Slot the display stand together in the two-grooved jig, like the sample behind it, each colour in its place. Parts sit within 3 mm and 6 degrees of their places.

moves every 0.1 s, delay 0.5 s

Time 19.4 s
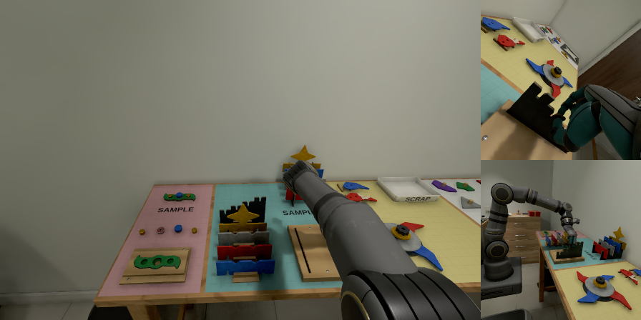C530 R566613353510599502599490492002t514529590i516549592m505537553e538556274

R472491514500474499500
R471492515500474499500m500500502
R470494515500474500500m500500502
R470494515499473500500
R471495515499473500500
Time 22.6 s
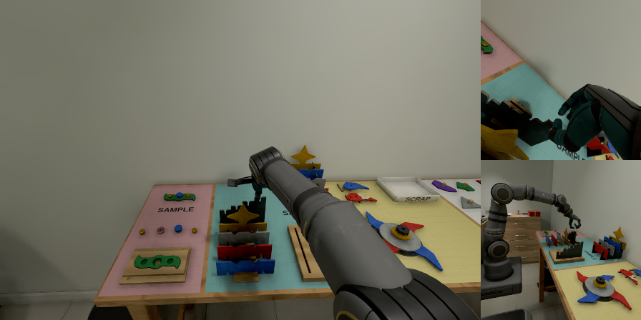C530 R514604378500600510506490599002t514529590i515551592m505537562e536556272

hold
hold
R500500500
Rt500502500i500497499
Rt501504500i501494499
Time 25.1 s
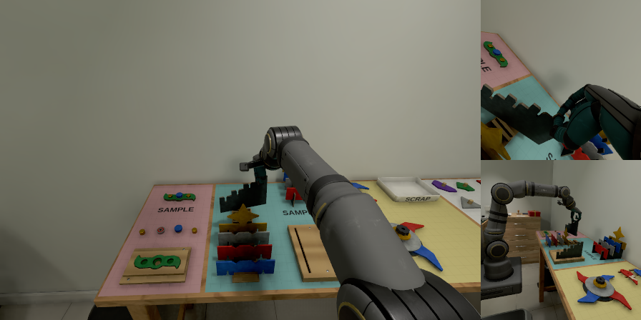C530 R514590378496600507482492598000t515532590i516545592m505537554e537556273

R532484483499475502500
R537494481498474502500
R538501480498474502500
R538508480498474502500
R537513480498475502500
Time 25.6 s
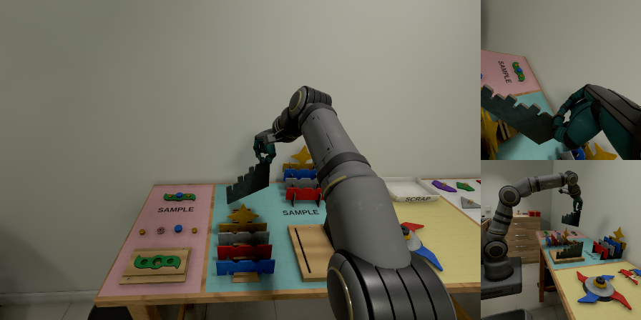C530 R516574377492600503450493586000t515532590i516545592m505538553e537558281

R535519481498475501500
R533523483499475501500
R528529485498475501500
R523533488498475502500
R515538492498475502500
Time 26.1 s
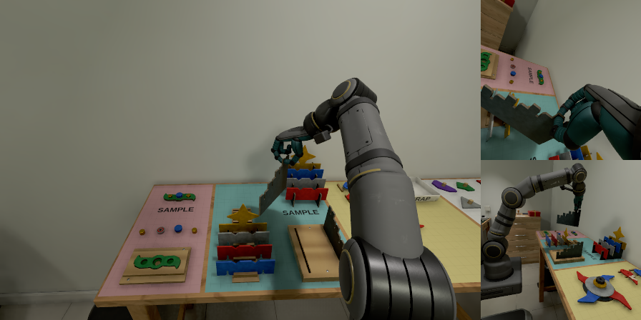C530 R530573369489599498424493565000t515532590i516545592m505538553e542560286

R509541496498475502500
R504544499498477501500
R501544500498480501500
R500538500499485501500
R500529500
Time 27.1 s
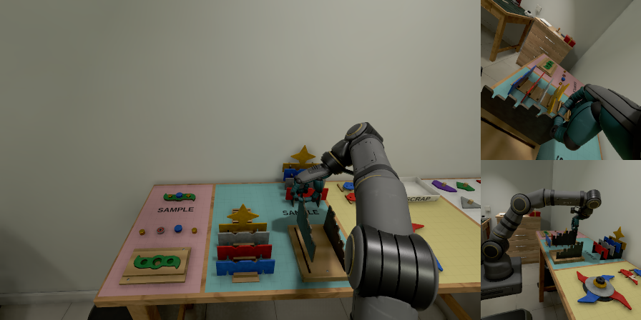C530 R543599362490599487401491509000t514532590i516545592m505538553e549565295

hold
R500500500499501500500
R500502500499502501500
R500505500
R500507500
R500509500
R500510501
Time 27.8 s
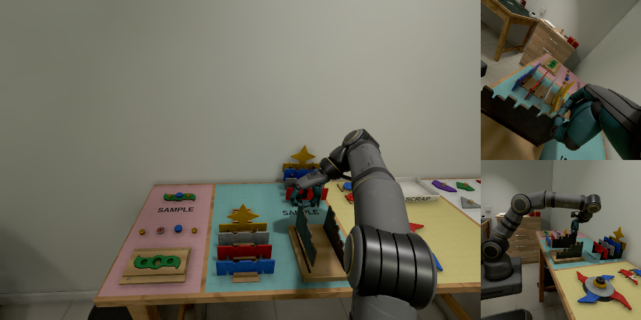C530 R543602362491599487401491507000t514532590i516545592m505538553e549566296

R500510503
R500510504e497503505
R500509503501500500500
R500509500502500500500
R501508496505500500500t503515490i503485488
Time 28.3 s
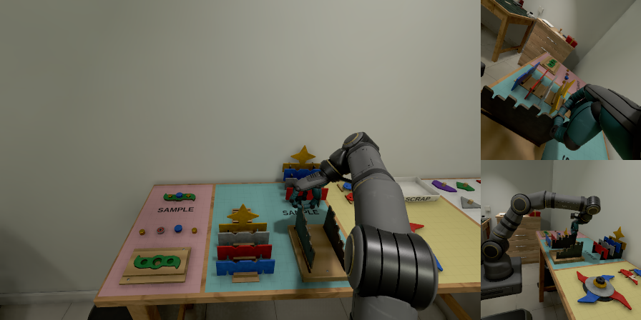C530 R543604362490599487401491509000t514532590i516545592m505538553e549565295

R501507493507500500500
R501505493506500500500
R500503495504500500500
R500501498
hold
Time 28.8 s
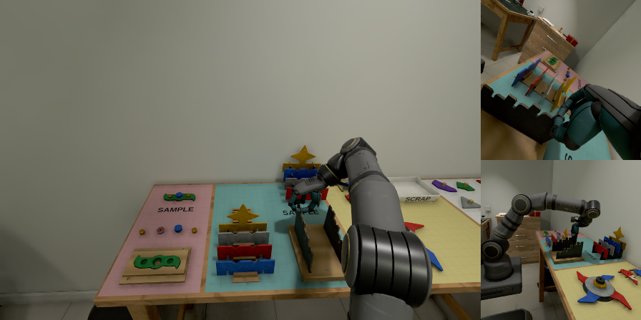C530 R543608363489599487401491509000t514532590i516545592m505538553e548566296

hold
Rt503512494i502488492
Rt501504498i501496498
Rt500499500i500501500
Rt500498500
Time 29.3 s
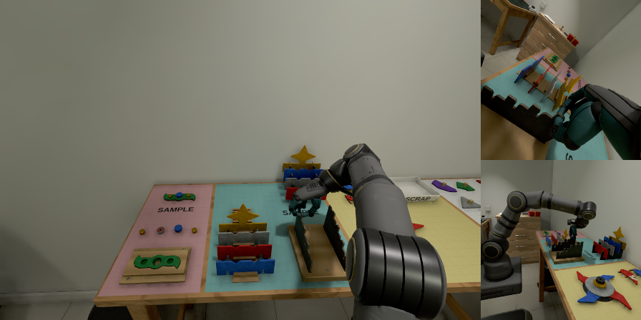C530 R543610361489599494401490508000t515532590i516545592m505538553e547563292

Rt500497500i500502500
R501498500t500497500i500503500
R501493500500502500500
R500487500500505500500t500499500i499503500m500499503
R496483499501512500500m500500505
R491483496501517500500m500500505
R486487493501522500500m500500505
R481492491500524499500m500500504
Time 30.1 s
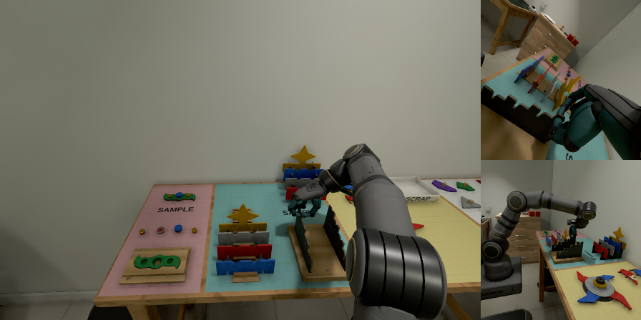C530 R543610361489599494401490508001t515529590i516548592m505538553e547563292

R479497491500525499500m500499504
R477500490500526499500
R477502490501526499500m500500501
R477503490501526499500
R477504490501525499500
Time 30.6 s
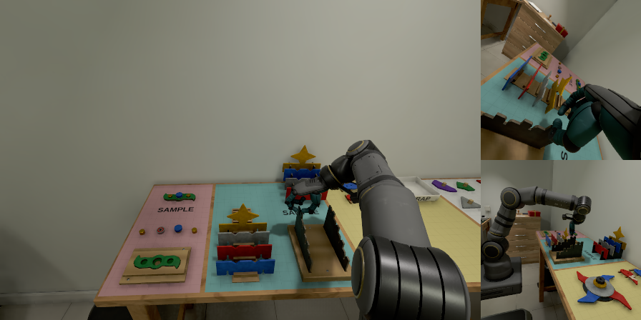C530 R540604360489599497404490527002t515528590i515550592m505537559e546560286

R477505490501525499500
R478506490501525499500
R477506490501526499500
R477506490500526499500
R477506490500526500500
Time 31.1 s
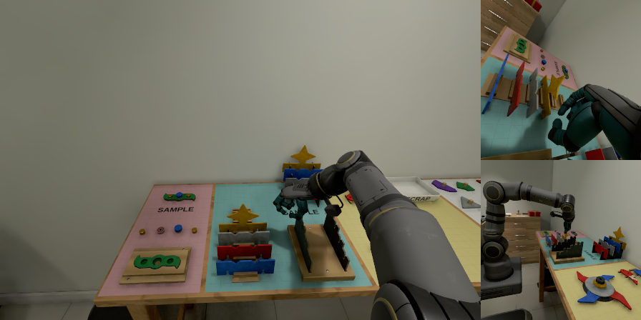C530 R531605356490599501419491558002t515528590i515550592m505537562e542555269

R477507491501526500500
R478507491501526499500
R478508491501526499500
R478508491501525499500
R478509491501525500500
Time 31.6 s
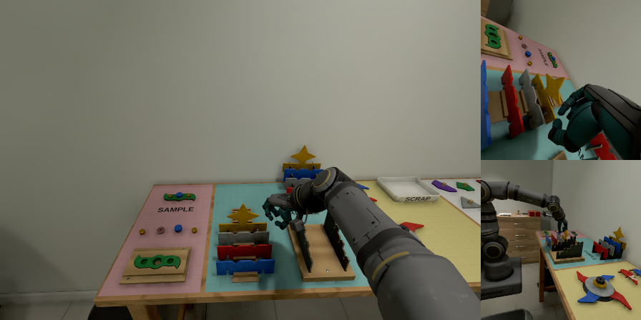C530 R522607352493600505443492582002t515528590i515550592m505537562e540555254

R478510492501525500500
R479511492500524500500
R480512493500522499500
R483513494500517499500
R487513495500512500500
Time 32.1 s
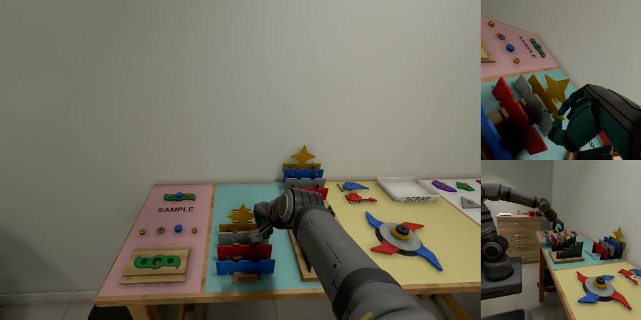C530 R514610349496600508474491596002t515528590i515550592m505537562e536557244

R492510497
hold
hold
hold
R501500500500500500500
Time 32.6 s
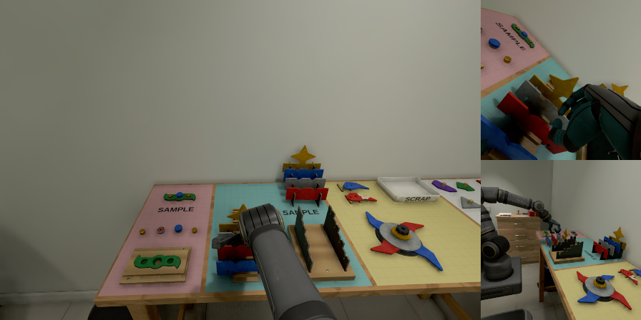C530 R506615345500600509502491600002t515528590i515550592m505537562e526560239

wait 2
R501502501
R500506501
R500514501
R501520500
R501518500
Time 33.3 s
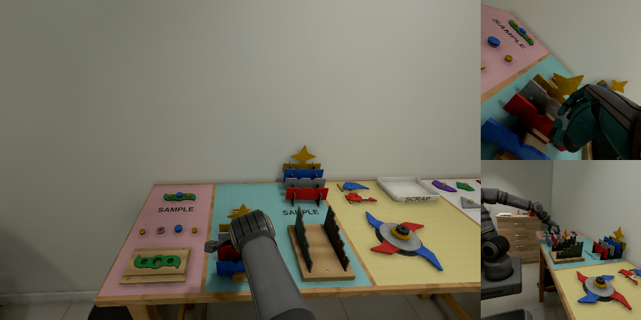C530 R504617345500600509506491599002t515528590i515550592m505537562e523560239

hold
hold
hold
hold
R501501501t500502501i500497500
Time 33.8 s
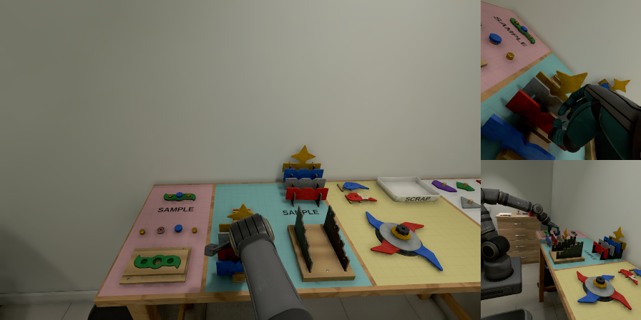C530 R504620345500600509506491599002t515528590i515550592m505537562e523560239

Rt500505501i500495500
R501502501i500495500
Rt500504500i501495500
Rt500501498i500497498
R501499501t501508495i502492494m500500498
R501491501t502514491i503487490m500500497
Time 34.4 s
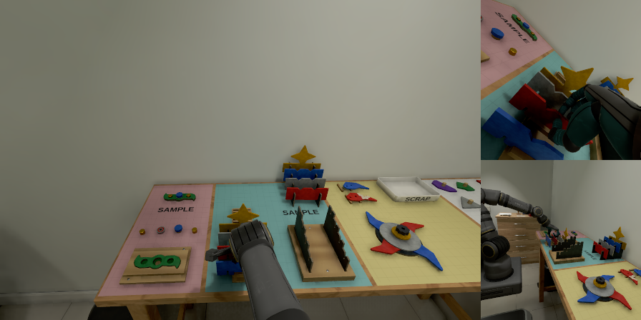C530 R504623345500600509506491599002t515529590i515549592m505537562e523560240

R502480500t503515490i503486490
R509464499t503516490i502485490m500500497
R519452498t503516490
R537451496i504485489m500500497
R553456493
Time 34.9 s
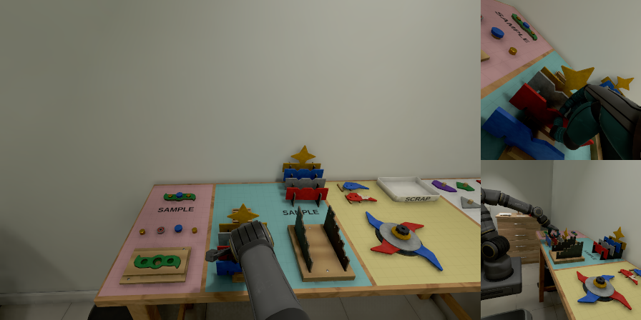C530 R504623345500600509506491599000t515532590i516545592m505537562e522560240

R566468491
R573479490m500500498
R576489489
R577497489
R574504490m500501498
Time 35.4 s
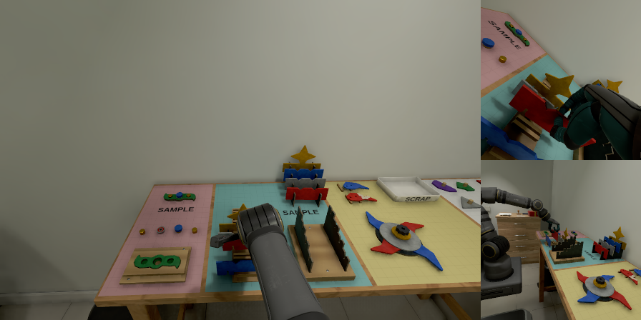C530 R509610344500600509506491599000t514533590i516545592m505537557e525561237

R568509491e508498502
R552513493
R536514495
R519510498
R509506500
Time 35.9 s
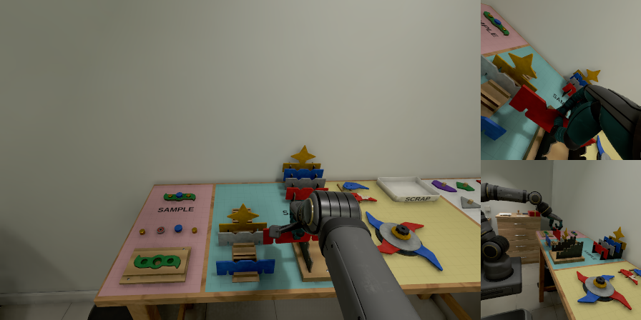C530 R536602340499600510506491599000t514533590i516545592m506537554e531562232

hold
hold
hold
hold
R500501500500500503500
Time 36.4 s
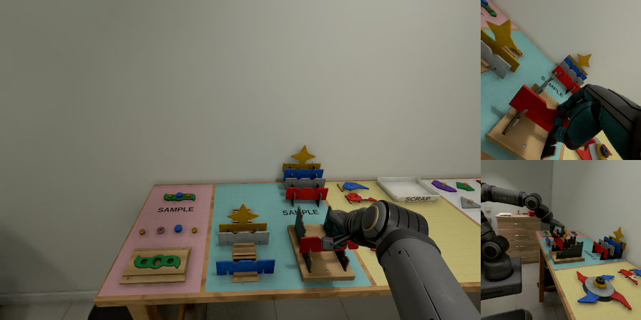C530 R555606338499600510506491599000t514533590i516545592m506538553e533561232

R500503500500501505500
R500505500500501505500
R501508501
R501512501
R501516501
R500519501
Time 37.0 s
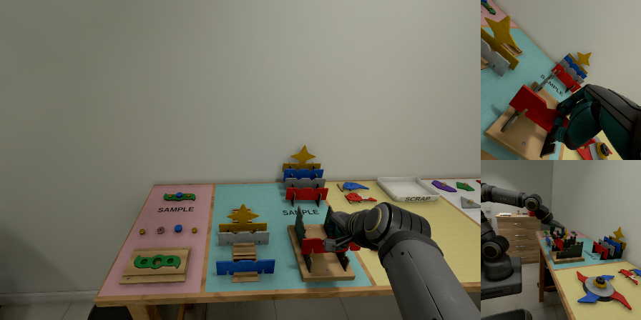C530 R556606337498600509506491599000t514533590i516545592m506538553e534561233

R500519501
R500519501
R501517501
R501515500
R501511501
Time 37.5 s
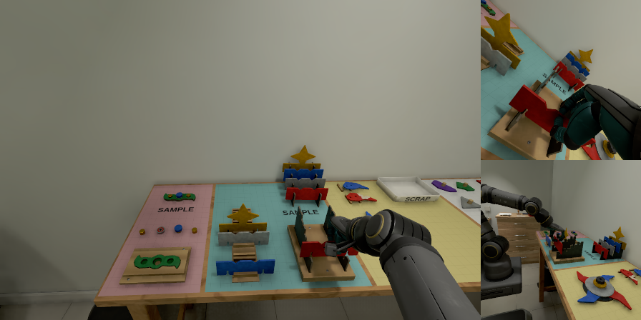C530 R556611337495599509508491599000t514533590i516545592m506538553e535561233

hold
hold
hold
hold
R500501501
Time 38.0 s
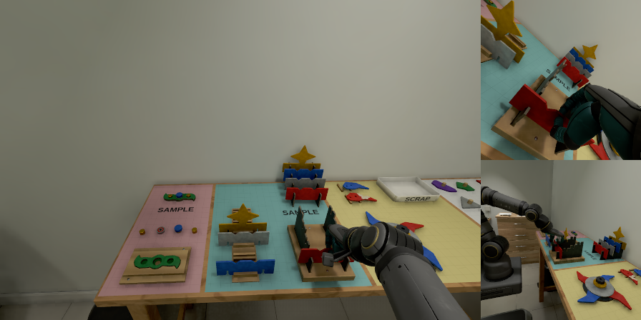C530 R556617337495599510508491599000t514533590i516545592m506538553e535560233

hold
Rt503512493i503488492
R500500501t501504498i501496498
Rt500499500i500501500
Rt500498500
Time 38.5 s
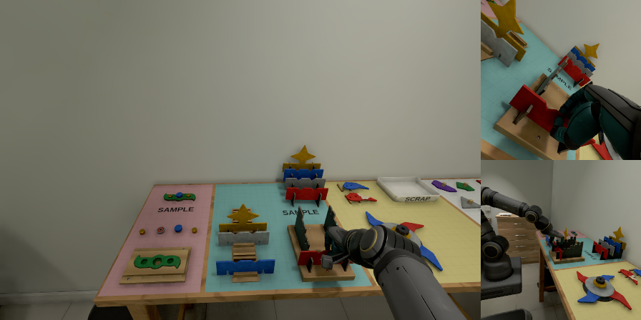C530 R556618337495599510508491599000t514533590i516545592m506538553e536560234

Rt500498500i500502500
Rt500497500i500503500
R501498500t500497500i499503500
R501492500t500498500i499503500m500499503
R498484501t501500500m500500505
R488478505m500500505
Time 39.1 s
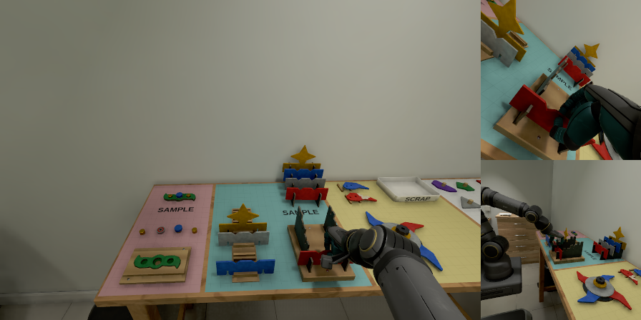C530 R556618337495599509508491599000t514531590i516546592m506538553e536560234

R474477510m500500505
R456481516m500499504
R442488520m500499503
R432495523502500500500m500500502
R428501524505499499500
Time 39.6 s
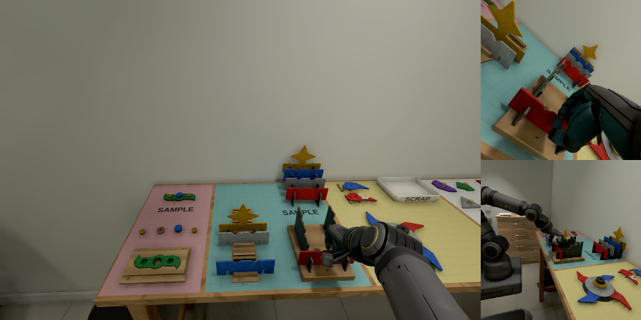C530 R555616337495599510508491599003t515528590i515550592m506537556e535561233

R427506523509499498500
R427509523511499497500
R431512521509499497500
R437514520
R452515516503499500500
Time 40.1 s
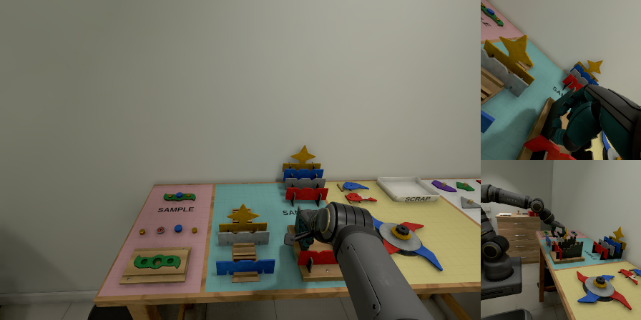C530 R537610344496599510508490599002t515529591i515550592m506536561e532560235

R467514511
R482510506
hold
hold
hold
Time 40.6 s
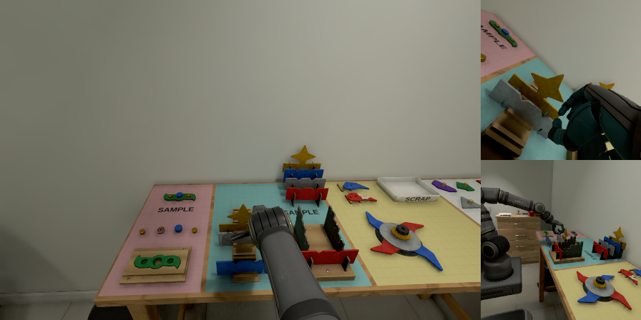C530 R510613352500598520507480598002t515529591i515550592m506537562e524560240

hold
hold
hold
R502500501
hold
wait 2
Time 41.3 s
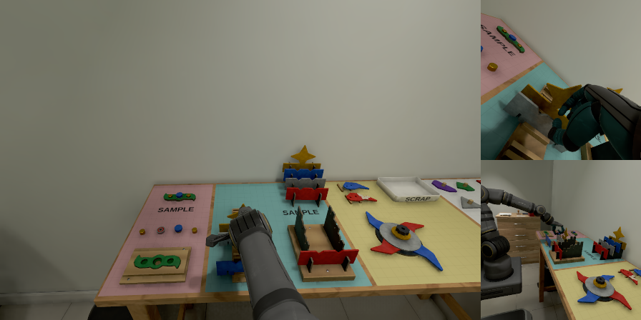C530 R504617354499598521506479598002t515529591i515550592m506537562e521559244

R501503504
R501507506
R501514506
R501520504
R501518502
R501511501
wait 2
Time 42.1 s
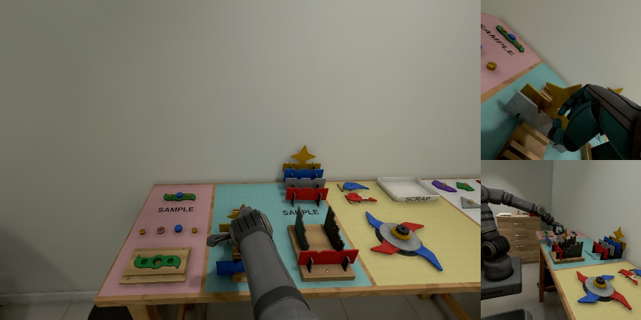C530 R504617355499598521506479598002t515529591i515550592m506537562e521559245

hold
Rt500502500i501496500
R501501501t500505500i501494500
hold
R501502501t499504500i500495499
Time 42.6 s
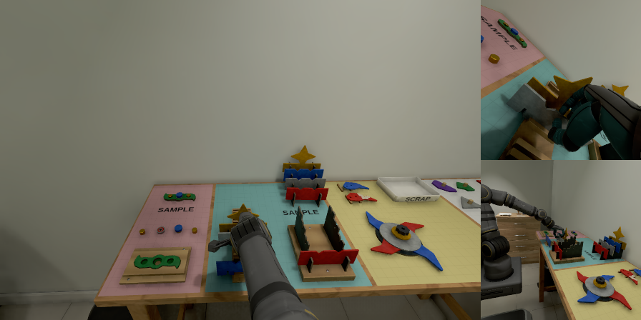C530 R504623356499598521506479598002t515529591i515550592m506537562e520559247

Rt500501498i501496497
R501499501t501508495i502490493m500500498
R501493501t502514491i503486489m500500497
R501483501t502515490i503486489
R504468500t502516490i503485489m500500497
R510455499
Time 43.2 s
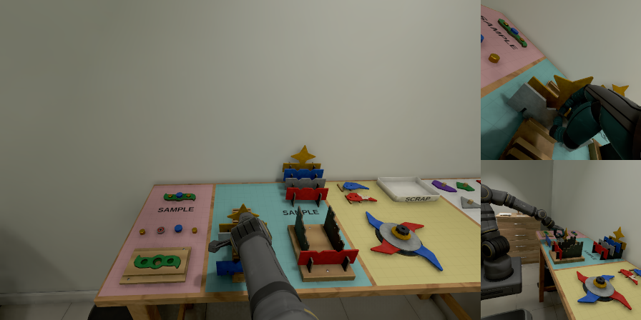C530 R504623356499598521506479598000t515532591i516546593m506537562e520559247

R522448497499500500500m500500497e511500486
R535448494498500500500
R549456492496500500500
R558466490495500500500m500500498
R565477489494500500500
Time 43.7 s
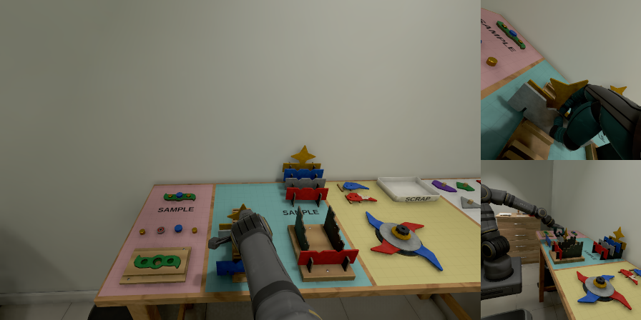C530 R504619356499598521506479598000t515532590i516545591m506537559e521559246

R568486488493500499500
R570494488493500499500i503485490m500501498
R569501489493500499500
R566507489
R558511490
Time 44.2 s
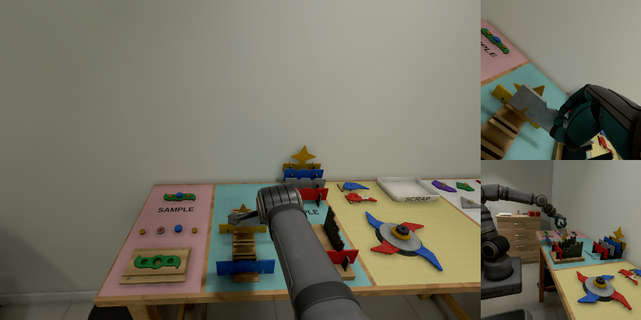C530 R517601353499598518506482598000t514532590i516545592m506537555e527559241

R544512492
R529512495499501500500
R516509498
hold
hold
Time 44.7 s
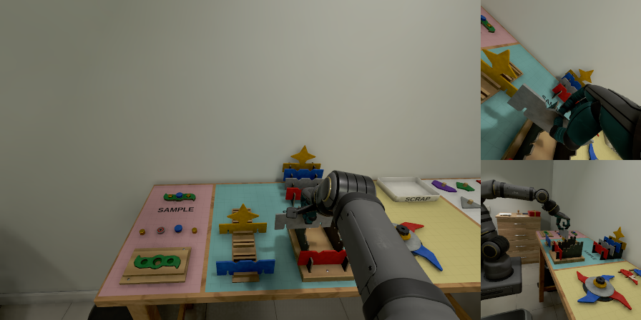C530 R541598349499599511506489599000t515532590i516544592m506538553e532558241

hold
hold
R501503501501501500500
R501508501502501501500
R501513501
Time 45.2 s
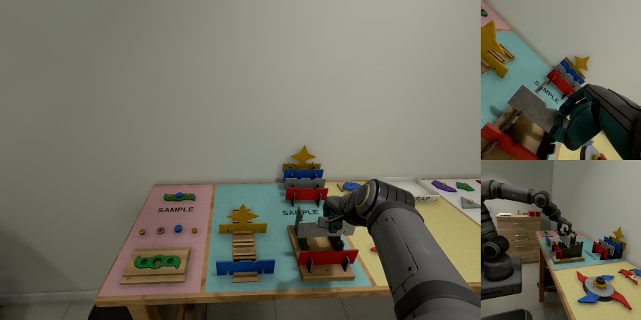C530 R555602346499600509506491599000t515532590i516544592m506538553e534558242

R501518501
R500520500
R500520500
R500518500
R500517500
R501515501t503516489
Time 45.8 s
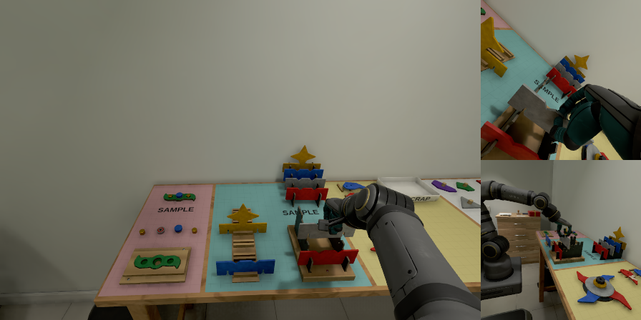C530 R556604347499599510507490599000t515532590i516544592m506538553e534558241

R500512501
R500508501
hold
hold
hold
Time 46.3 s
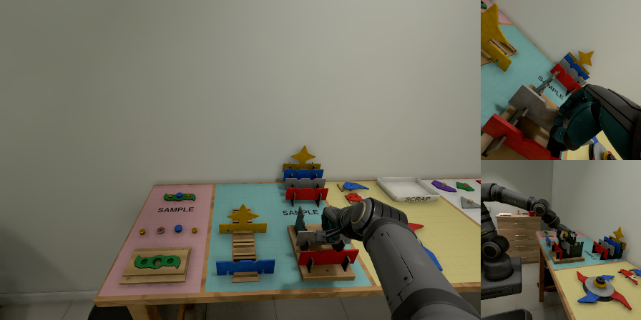C530 R556611346499599511508489599000t515532590i516544592m506538553e535558241

hold
hold
Re505500498
Re512501496
Re519501494
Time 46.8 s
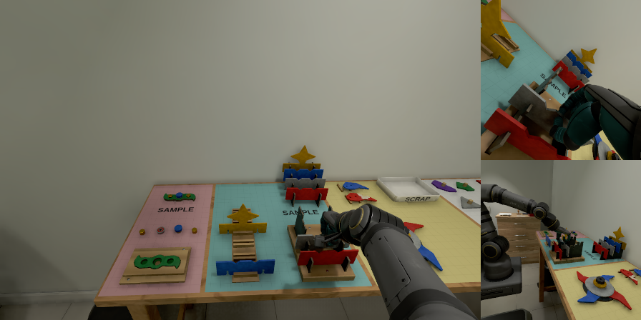C530 R556614346499599511507490599000t515532590i516544592m506538553e535557242

Re523502494
Re525502494
Re526503494
Rt503514491i502488492e526503495
Rt501506497i501494497
Rt500499500i500501500
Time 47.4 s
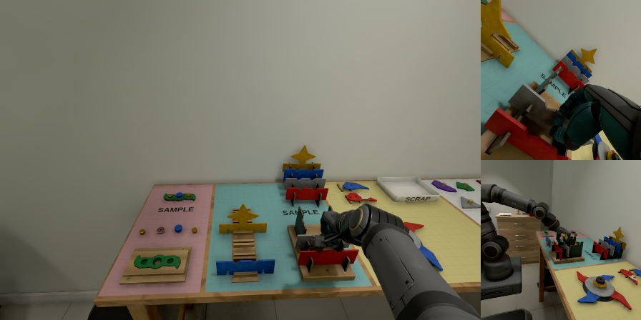C530 R556614346499599511507490599000t515532590i516544592m506538553e538557241

hold
Rt500498500i500502500
Rt500497500i500502500
R500499501t500496500i500503500
R500493501t500498500i499504500m500500501
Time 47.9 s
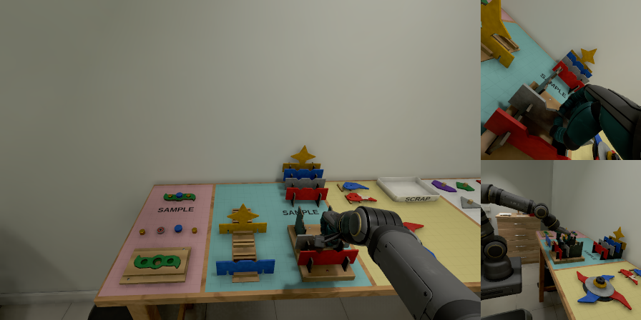C530 R556614346499599511507490599000t515532590i516544592m506538553e547559239

R500486501t500501500m500499505
R491482498t500501500m500498506
R479482495m500499506
R461487491m499500505
R446493487
